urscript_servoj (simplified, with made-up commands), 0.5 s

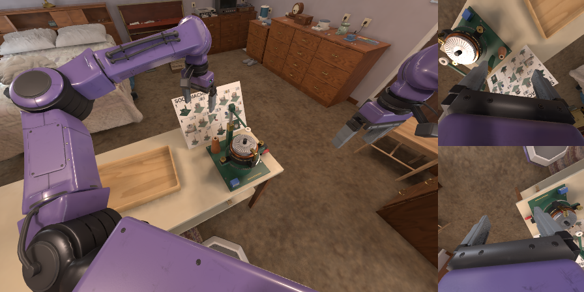R joints 137 49 56 93 -24 -113 47, 510 -270 1150, 0 1 -100, -45 89 0, 94. L joints 122 43 73 88 -30 -120 74, 541 235 1145, 4 6 -100, 15 99 7, 94. Torso joints 771. Base. Head 18 52. Camera 122 23 1480, 58 19 -79, 31 -95 0
right: servoj([2.3858, 0.8518, 0.9860, 1.6303, -0.4132, -1.9758, 0.8142])
right: rq_move(1)
left: servoj([2.1361, 0.7540, 1.2697, 1.5284, -0.5266, -2.1029, 1.2896])
left: rq_move(0)
set_torso([0.771])
set_base([0.000, 0.000, 0.0000])
set_head([0.3124, 0.9088])

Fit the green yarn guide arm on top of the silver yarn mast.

halt
